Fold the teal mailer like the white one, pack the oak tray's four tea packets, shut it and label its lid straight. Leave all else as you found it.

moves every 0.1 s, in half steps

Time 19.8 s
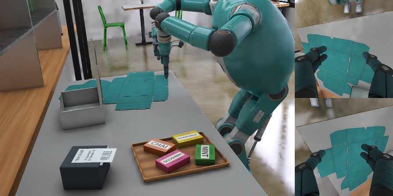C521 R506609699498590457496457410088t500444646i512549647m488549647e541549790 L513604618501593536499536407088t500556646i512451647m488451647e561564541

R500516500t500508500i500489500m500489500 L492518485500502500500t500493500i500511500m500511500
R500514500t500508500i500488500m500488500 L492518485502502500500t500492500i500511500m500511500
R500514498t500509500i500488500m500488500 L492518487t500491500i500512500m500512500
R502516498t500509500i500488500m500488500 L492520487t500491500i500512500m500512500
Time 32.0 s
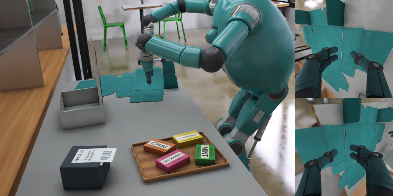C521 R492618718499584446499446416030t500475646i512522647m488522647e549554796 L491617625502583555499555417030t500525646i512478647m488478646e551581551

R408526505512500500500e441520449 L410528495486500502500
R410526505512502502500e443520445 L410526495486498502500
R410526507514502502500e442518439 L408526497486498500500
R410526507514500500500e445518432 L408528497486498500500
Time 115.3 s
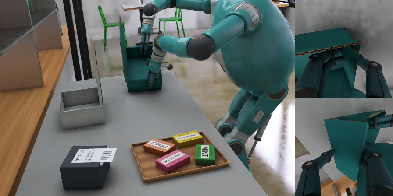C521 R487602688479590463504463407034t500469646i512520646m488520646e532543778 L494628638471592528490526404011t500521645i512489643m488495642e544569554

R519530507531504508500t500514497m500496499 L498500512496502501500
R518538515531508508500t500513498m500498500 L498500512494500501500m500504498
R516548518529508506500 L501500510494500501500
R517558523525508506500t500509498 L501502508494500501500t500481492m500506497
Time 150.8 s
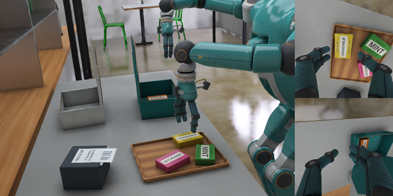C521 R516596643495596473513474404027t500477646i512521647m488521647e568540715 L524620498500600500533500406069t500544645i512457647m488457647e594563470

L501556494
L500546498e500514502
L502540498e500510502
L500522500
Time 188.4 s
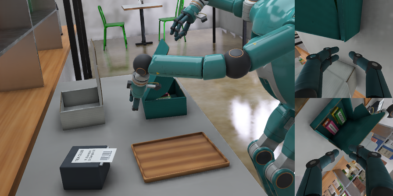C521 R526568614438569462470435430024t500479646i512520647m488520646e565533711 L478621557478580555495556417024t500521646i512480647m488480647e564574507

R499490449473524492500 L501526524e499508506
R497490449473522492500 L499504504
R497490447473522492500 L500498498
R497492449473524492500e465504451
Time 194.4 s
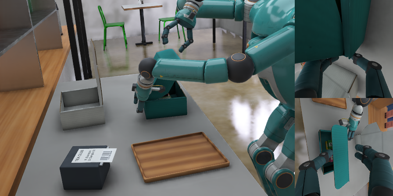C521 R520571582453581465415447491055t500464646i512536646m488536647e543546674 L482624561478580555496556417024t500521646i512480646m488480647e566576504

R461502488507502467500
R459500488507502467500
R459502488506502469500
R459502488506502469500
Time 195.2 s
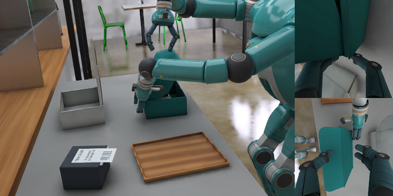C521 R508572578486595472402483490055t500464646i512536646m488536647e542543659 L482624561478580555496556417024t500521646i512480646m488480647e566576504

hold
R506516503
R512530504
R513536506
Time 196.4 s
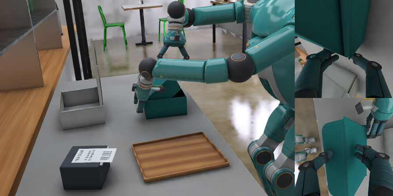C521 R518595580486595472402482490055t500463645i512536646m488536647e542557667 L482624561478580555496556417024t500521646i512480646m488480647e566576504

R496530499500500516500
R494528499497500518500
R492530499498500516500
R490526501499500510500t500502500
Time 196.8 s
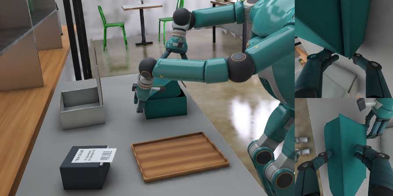C521 R518601580476593471405472490057t500461645i512536646m488536647e543560669 L482624561478580555496556417024t500521646i512480647m488480647e566576504

R488522500499500508500 Li500500499
R494526501500502514500t500503500
R502532500499502520500t500504500
R506534501499500524500t500505501
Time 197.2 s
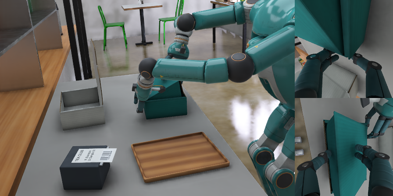C521 R517606580467590471407463490058t500461645i512536646m488536647e543564670 L482624561478580555496556417024t500521646i512480646m488480647e566576504

R510534503497500520500
R514528502500502500500e501510504
R516522502505502478500t500504500
R510514499511502467500
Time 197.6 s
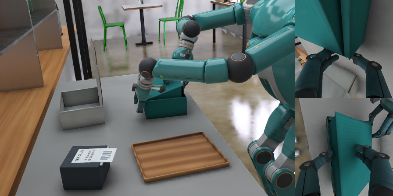C521 R521612580467590471408463491056t500465646i512536646m488540647e544566671 L482624561478580555496556417024t500521646i512480646m488480647e566576504

R504512499517504464500t500500499
R502506498521504465500t500498499m500493499
R502506498523502465500t500498500m500492499
R502508498523502465500m500490499
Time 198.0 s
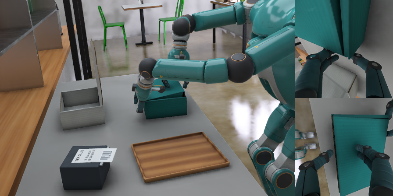C521 R522613580489598485401487489057t500464645i512536646m488542647e542563662 L482624561478580555496556417024t500521646i512480646m488480647e566576504

R500508498521502465500t500499500m500489499
R498512498519500466500m500489500
R498510498516500470500m500491500
R502486498510500487500m500493500
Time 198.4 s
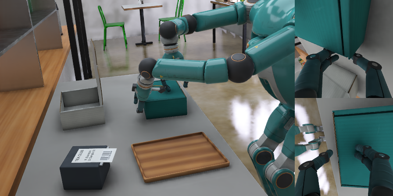C521 R522614580511599499401511490054t500463645i512536646m488533646e542562650 L482624561478580555496556417024t500521646i512480646m488480647e566576504

R506464499503500505500
R504466501499500508500m500503500
R500486500499500504500m500506500
R498498500
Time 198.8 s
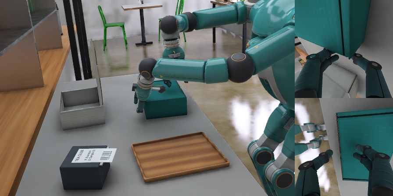C521 R522609580508600501401508490054t500463645i512536646m488532646e542559650 L482624561478580555496556417024t500521646i512480646m488480647e566576504

hold
R499498504500498500500t500504500i500496500m500496500 L498494498t500502500i500498501m500498500
R490486525497488504500t500512500i500488500m500489501 L490462482
R481474548495478507500t500512500i500488500m500489501e496482554 L484428467500498500500i500498500
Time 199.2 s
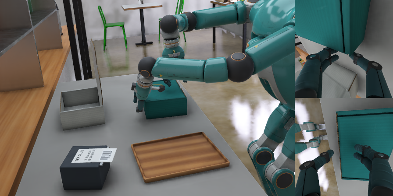C521 R521608582507600500401507486046t500468645i512532647m488531646e542559652 L481621559478580555496556417026t500522646i512479647m488479647e566575503

R474480571494474511500t500512500i500488500m500489500e500484575 L489422462500492500500
R470494585494474511500t500512500i500488500m500488500e504494587 L501442464500484498500
R465502590495472509500t500505500i500495500m500495500 L515462468503476496500
R465504590495472509500t500506498i500495499m500495499 L526484471503468494500
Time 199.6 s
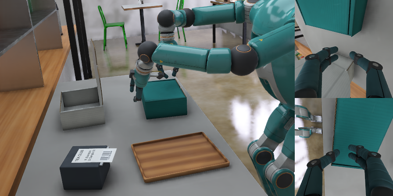C521 R515606599500600497406499467019t500482645i512518647m488518647e542557670 L481608552473580553506556418028t500523646i512478647m488478647e568569497

R465500588494474511500t500503500i500497500m500496500 L530488472503464494500
R467502590494474511500t500503500i500495500m500495500 L532492474503464492500
R465500590494474511500t500500501i500499500m500499500 L532492474503464492500
R465502592495474509500t500509496i500492497m500492497 L532492474503464492500
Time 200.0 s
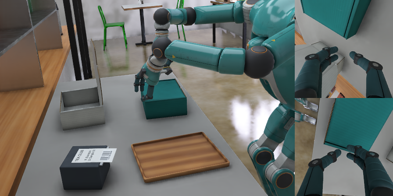C521 R507606618493599491415489449012t500485645i512515646m488514647e547557688 L488606545463581545531557424028t500523646i512478647m488478647e576568486

R465502590495472509500t500501500i500498500m500499500 L532492474503464492500e534480462
R465502590494472511500t500504499i500497499m500497499 L530492474503464494500
R465500590494474511500t500506497i500495498m500494498e538490562 L530490474503466494500
R465502592496474512500t500498501i500501501m500502501 L532492474503464492500
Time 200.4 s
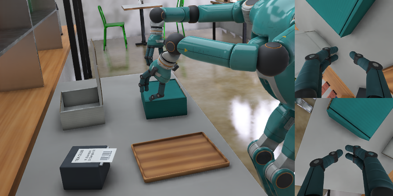C521 R500606637488598485428481434002t500490643i512510645m488510645e555556702 L494604539456582536552556436028t500523646i512478647m488478647e583564478

R465500590496472512500i500503502 L532490476503464492500
R468500584494474511500 L531490478503464492500
R480502554497484508500 L533492480503464492500
Rt500499501 L534494487503464492500
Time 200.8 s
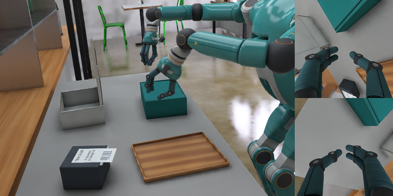C521 R493606654484596479441474423009t500487645i512513647m488513646e562556711 L501602534452584525570554454028t500523646i512478647m488478647e588561474

R498500500 L535496493501464492500
L539496497501464492500
L540496504503464492500
L540496506503462494500
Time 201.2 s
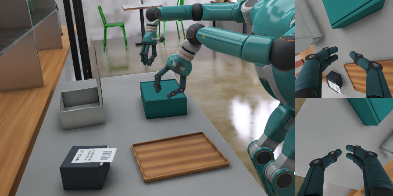C521 R493606654484597479442474423010t500486646i512513647m488513646e562556711 L510602533451586512583550475028t500523646i512478647m488478647e590559472

L542496506503462494500e498488502
L539496508503466492500
L524498503501480494500
hold
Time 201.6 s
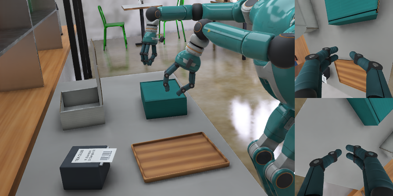C521 R493606654484597479442474423010t500486646i512513647m488513646e562556711 L517601534453588502588547495028t500523646i512478647m488478647e589557473

hold
L500500500500500500500
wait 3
B500502500
B501507499
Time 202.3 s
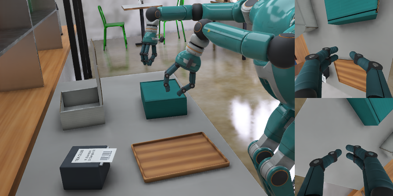C521 R493606654484597479442474423010t500486646i512513647m488513646e562556710 L517601534453588502588547496028t500523646i512478647m488478647e589557473

B502513499
R501500496 B503518498
B503523498
B503527497
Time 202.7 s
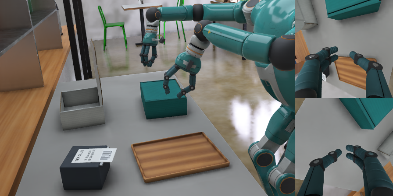C521 R493606647484597479441474423010t500486646i512513647m488513646e562556704 L516601527453588502588547495028t500523646i512478647m488478647e588557466

B504530497
B505533497
L498500500 B505535497
B505536497
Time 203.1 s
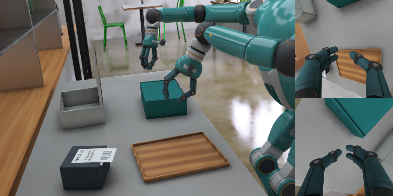C521 R493606634484597480441474424010t500486646i512513647m488513646e563556690 L515601514453588503588547494028t500523646i512478647m488478647e587557452

B505537497
B504537497
B504535497
B504533497
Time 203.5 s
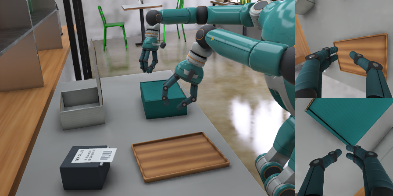C521 R493606620484597480440474424010t500486646i512513647m488513647e563556675 L514601499453588503588547494028t500523646i512478647m488478647e585557437

B504531497
B504527497
B504523497
B503519498
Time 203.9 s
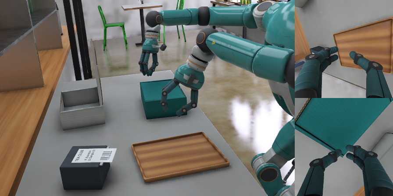C521 R493606609483597480439474425010t500486646i512513647m488513646e563556664 L513601488453588504588547493028t500523646i512478647m488478647e583557425

B502514499
B501508500
hold
hold
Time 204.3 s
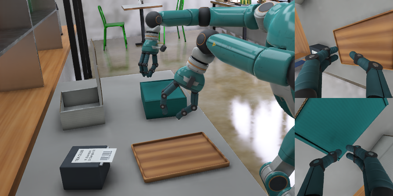C521 R493606605483597480439474425010t500486646i512513647m488513647e563556660 L513601484453588504588547493028t500523646i512478647m488478647e583557421

hold
hold
hold
hold
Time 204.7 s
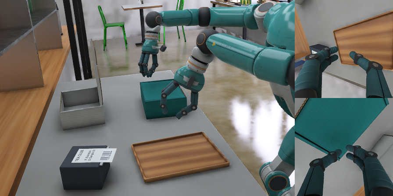C521 R493606605483597480439474425010t500486646i512513647m488513647e563556660 L513601484453588504588547493028t500523646i512478647m488478647e583557421

hold
R500500498 L470506469500500514500
L440510437502500529500
R499498496 L428514421503500535500
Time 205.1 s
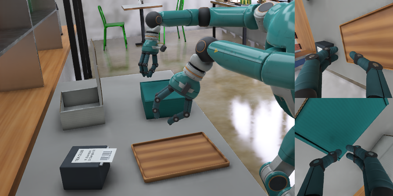C521 R493606605483597480439474425010t500486646i512513647m488513647e563556660 L504602476442581504581558493028t500523646i512478647m488478647e587558418

L430512425503500535500
R500500500 L429512427503500535500
L429514429503500537500
L434520436501500536500
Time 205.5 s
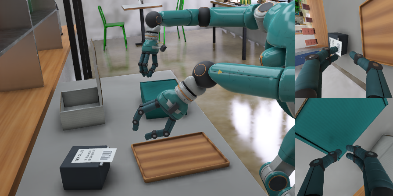C521 R493606605483597480439474425010t500486646i512513647m488513647e563556659 L488605461423564506563577495028t500523646i512478647m488478647e594562414

L441530447501500536500
L452550471503500537500
L465562489503500535500
L484546500501500522500
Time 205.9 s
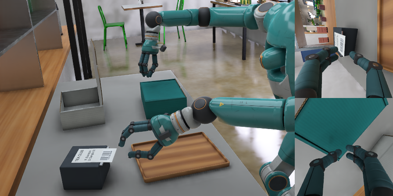C521 R493606605483597480439474425010t500486646i512513647m488513647e563556659 L478615455410543507543590497028t500523646i512478647m488478647e597577416

L496518501
hold
hold
hold
hold
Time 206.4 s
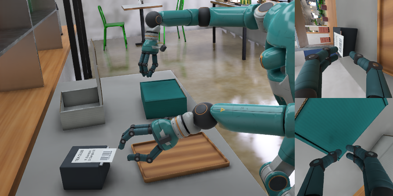C521 R493606605483597480439474425010t500486646i512513647m488513647e563556659 L478615455409541507541591497028t500523646i512478647m488478647e597581417

L477504505t500495500i500505500m500505500e480500511
L456510510502500500500e462506523
L452510507t500498500i500501500m500502500
L463508505t500494498i500504499m500505499
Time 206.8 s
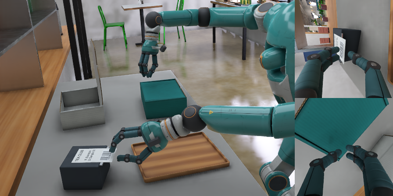C521 R493606605483597480439474425010t500486646i512513647m488513647e563556659 L470617457409541507541591497020t500519646i512481647m488482647e592582421

L480502501t500499500i500502500m500501500
hold
hold
Lt500496500i500504500m500504500
Lt500495500i500505500m500505500
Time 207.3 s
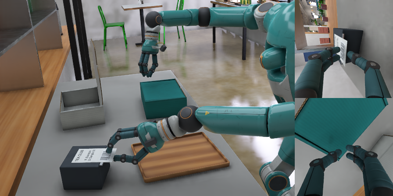C521 R493606605483597480439474425010t500486646i512513647m488513647e563556659 L468617457409541507541591497016t500517646i512484647m488484647e589582422

Lt500495500i500505500m500506500
Lt500495500i500505500m500506500
Lt500495500i500505500m500506500
Lt500495500i500505500m500506500
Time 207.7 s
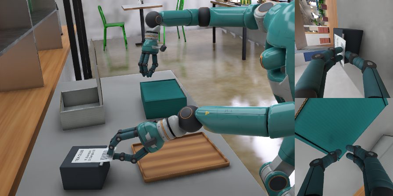C521 R493606605483597480439474425010t500486646i512513647m488513647e563556659 L469617457409541507541591497002t500510646i512490647m488491647e589582422

Lt500495500i500505500m500505500
Lt500498499i500502499m500503499
Lt500493496i500505497m500506496
Lt500488494i500508496m500510495
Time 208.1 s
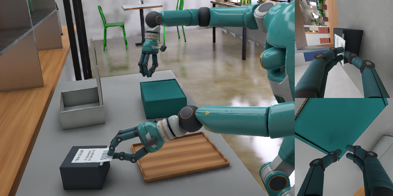C521 R493606605483597480439474425010t500486646i512513647m488513647e563556659 L469617457409541507541591497000t500509646i512492647m488493647e590582422

L500500500t500487494i500509496m500511495
L502496500
L506476499i500509496
L512450500
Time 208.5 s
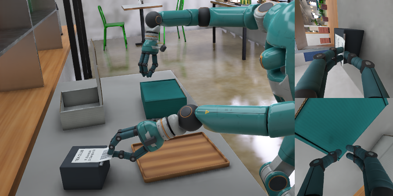C521 R493606605483597480439474425010t500486646i512513647m488513647e563556659 L469615457409541507541591497000t500506645i512493646m488493647e590581422

L512426500t500490495i500509496
L506414503
L505422519
L511440540500498500500e490472501
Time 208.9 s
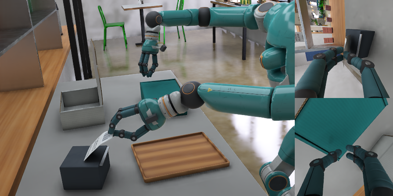C521 R493606605483597480439474425010t500486646i512513647m488513647e563556659 L471599458409541507541591497000t500506645i512493646m488494647e590572418

L519464565e482496510
L526484587500496498500e475516521
L530500599e468528530
L528494601500496500500e464528537
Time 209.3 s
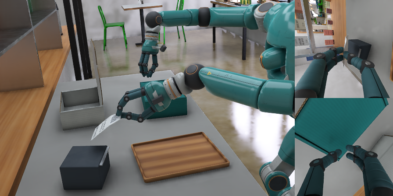C521 R493606605483597480439474425010t500486646i512513647m488513647e563556659 L476594475409542505541591498000t500506645i512493646m488494647e585573422

L530502599500496498500e460530543
L530498599500496498500e457528548
L532500600500496498500e454528554
L530496599500496498500e453524562
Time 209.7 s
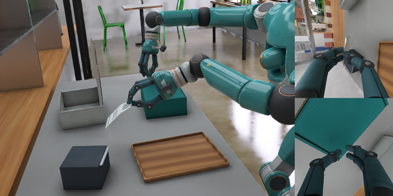C521 R493606605483597480439474425010t500486646i512513647m488513647e563556659 L483593497409542502542591500000t500506645i512493646m488494647e576580432

L530500599500496498500e454524570
L530496599500496498500e455520576
L530500599e456518581
L530500601500496498500e457514587
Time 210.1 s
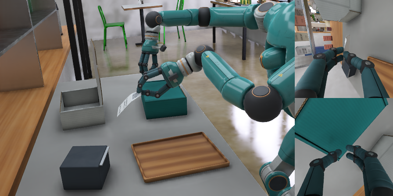C521 R493606605483597480439474425010t500486646i512513647m488513647e563556659 L490593518410544500544590501000t500506645i512493646m488494647e566584449

L529500597e463510592
L530498601500496498500e468508596
L530500601500496498500e474504599
L529500597500496498500e480502598
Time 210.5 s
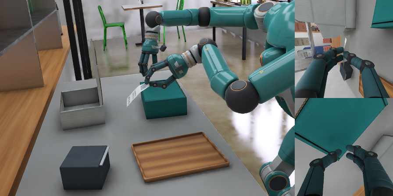C521 R493606605483597480439474425010t500486646i512513647m488513647e563556659 L496593539411545497545589502000t500506645i512493646m488494647e559586469

L530500599498496498500e484500601
L530500599e489496604
L530500599500496500500e498492601
L530498599500496498500e505488604
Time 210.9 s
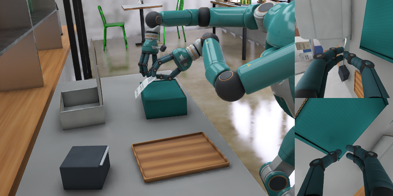C521 R493606605483597480439474425010t500486646i512513647m488513647e563556659 L503593561411545494545589503000t500506645i512493646m488494647e556585491

L530498599500496498500e512486603
L529502597e518486600
L528508591500498498500t500491495i500510495e524488590
L525512578500498498500e525490578
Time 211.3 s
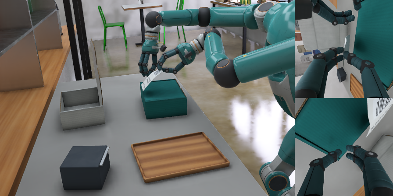C521 R493606605483597480439474425010t500486646i512513647m488513647e563556659 L509593581412547492546588504000t500506645i512493646m488494647e560582513

L516510547
L504504517
hold
hold
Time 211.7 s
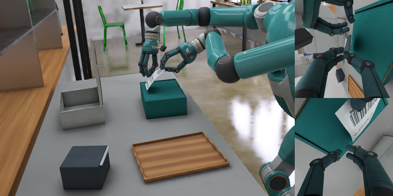C521 R493606605483597480439474425010t500486646i512513647m488513647e563556659 L511594588412547491547588504000t500506644i512493646m488494647e562581519

L502516502
L505530507
L511534508
L518532505
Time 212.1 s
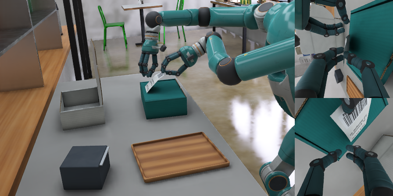C521 R493606605483597480439474425010t500486646i512513647m488513647e563556659 L512599589412547491547588504000t500506644i512493646m488494647e564584520

L520532501
L522534501
L520532503501500496500
L518532503501500492500
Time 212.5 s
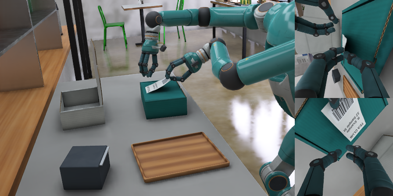C521 R493606605483597480439474425010t500486646i512513647m488513647e563556659 L517606589413548492548588505000t500506644i512493646m488494647e566589520

L510520501
hold
hold
hold
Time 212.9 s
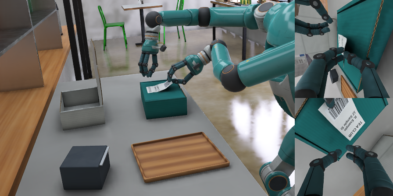C521 R493606605483597480439474425010t500486646i512513647m488513647e563556659 L518609589414550492549587505000t500506644i512493646m488494647e567590520

R505508462
R511514423500500498500
R513522407
R512526417
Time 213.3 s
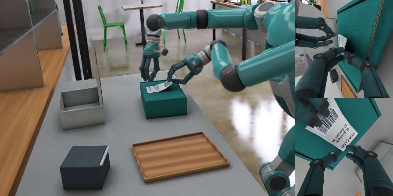C521 R494609592484597480439475425010t500486646i512513647m488513647e559559654 L518609589414550492550587505000t500506644i512493646m488494647e567590520

R510532445 L500500500
R504530474
R501530492
R500528498
